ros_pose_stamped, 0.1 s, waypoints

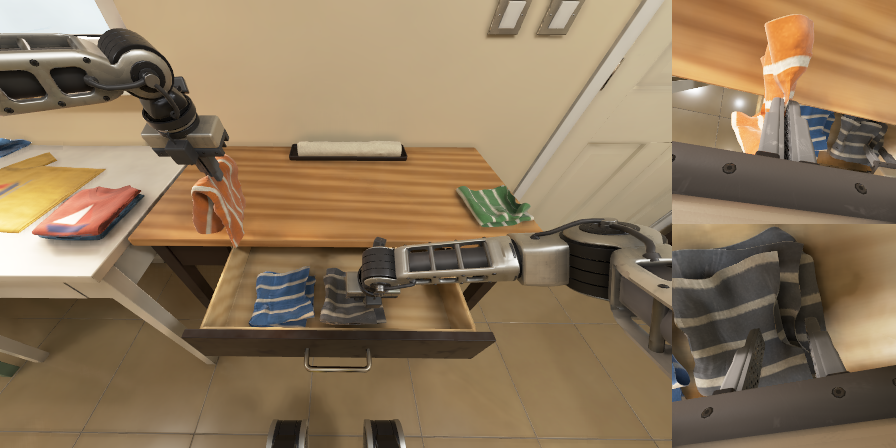R 406 -77 708, 25 0 -97, 0 -100 0, 40. L 528 246 986, 29 0 -96, 0 -100 0, 3. Base. Head 0 46. Camera 121 0 1259, 70 0 -72, 0 -100 0
right_pose: {position: {x: 0.4064, y: -0.0774, z: 0.7076}, orientation: {x: 0.992, y: -0.001, z: 0.125, w: 0.001}}
right_gripper: {position: 0.0405}
left_pose: {position: {x: 0.5277, y: 0.2459, z: 0.9858}, orientation: {x: 0.989, y: 0.001, z: 0.147, w: 0.001}}
left_gripper: {position: 0.0028}
base: {forward: 0.0000, left: 0.0000, turn_left: 0.000}
head: {pan: 0.000, tilt: 0.799}

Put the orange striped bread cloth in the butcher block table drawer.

right_pose: {position: {x: 0.4050, y: -0.0777, z: 0.6899}, orientation: {x: 0.992, y: 0.000, z: 0.125, w: 0.001}}
left_pose: {position: {x: 0.5279, y: 0.2455, z: 0.9861}, orientation: {x: 0.989, y: 0.000, z: 0.148, w: 0.001}}
left_gripper: {position: 0.0027}
base: {forward: 0.0005, left: 0.0000, turn_left: 0.000}
